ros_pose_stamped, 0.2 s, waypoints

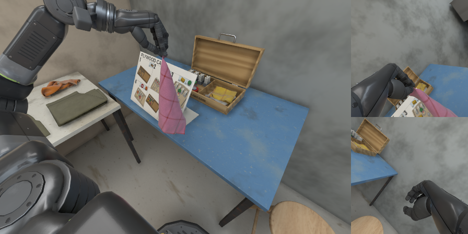R 382 -403 190, 42 8 -91, 89 15 42, 15, tips 15 32 125, 21 62 125, 4 62 125, -13 62 122, -27 64 109. L 413 318 408, 39 -27 -88, -72 50 -47, 0, tips 12 -42 124, 21 -49 125, 4 -49 125, -13 -47 122, -28 -49 110. Base. Head 35 42. Camera 96 43 561, 56 43 -71, 57 -82 -5
right_pose: {position: {x: 0.3823, y: -0.4030, z: 0.1904}, orientation: {x: 0.629, y: 0.747, z: 0.168, w: 0.137}}
right_gripper: {position: 0.0153}
right_thumb: {thumb_x: 0.0149, thumb_y: 0.0317, thumb_z: 0.1245}
right_index: {index_x: 0.0212, index_y: 0.0617, index_z: 0.1254}
right_middle: {middle_x: 0.0042, middle_y: 0.0622, middle_z: 0.1252}
right_ring: {ring_x: -0.0129, ring_y: 0.0619, ring_z: 0.1219}
right_little: {little_x: -0.0274, little_y: 0.0644, little_z: 0.1092}
left_pose: {position: {x: 0.4134, y: 0.3185, z: 0.4084}, orientation: {x: -0.450, y: 0.860, z: -0.214, w: 0.114}}
left_gripper: {position: 0.0000}
left_thumb: {thumb_x: 0.0118, thumb_y: -0.0422, thumb_z: 0.1237}
left_index: {index_x: 0.0214, index_y: -0.0492, index_z: 0.1252}
left_middle: {middle_x: 0.0044, middle_y: -0.0490, middle_z: 0.1252}
left_ring: {ring_x: -0.0130, ring_y: -0.0466, ring_z: 0.1217}
left_little: {little_x: -0.0279, little_y: -0.0487, little_z: 0.1096}
base: {forward: 0.0000, left: 0.0000, turn_left: 0.000}
head: {pan: 0.609, tilt: 0.732}

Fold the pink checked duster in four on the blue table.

right_pose: {position: {x: 0.3823, y: -0.4007, z: 0.1914}, orientation: {x: 0.629, y: 0.747, z: 0.168, w: 0.137}}
right_gripper: {position: 0.0154}
right_middle: {middle_x: 0.0042, middle_y: 0.0621, middle_z: 0.1252}
right_ring: {ring_x: -0.0129, ring_y: 0.0616, ring_z: 0.1219}
right_little: {little_x: -0.0273, little_y: 0.0644, little_z: 0.1092}
left_pose: {position: {x: 0.4134, y: 0.3213, z: 0.4077}, orientation: {x: -0.449, y: 0.860, z: -0.215, w: 0.114}}
left_thumb: {thumb_x: 0.0170, thumb_y: -0.0595, thumb_z: 0.1168}
left_index: {index_x: 0.0196, index_y: -0.0368, index_z: 0.1206}
left_middle: {middle_x: 0.0043, middle_y: -0.0441, middle_z: 0.1226}
left_ring: {ring_x: -0.0130, ring_y: -0.0474, ring_z: 0.1216}
left_little: {little_x: -0.0277, little_y: -0.0491, little_z: 0.1095}
base: {forward: 0.0000, left: 0.0008, turn_left: 0.000}
